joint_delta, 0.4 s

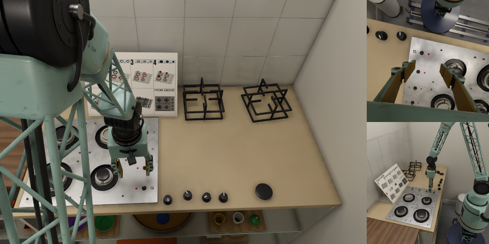R joints 8 22 138 4 20 -17, 513 -57 85, 0 3 -100, -9 100 3, 88. Torso joints 101. Camera 30 -201 1005, 61 -4 -79, -3 -100 3

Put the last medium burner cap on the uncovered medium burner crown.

R628508481457511413500
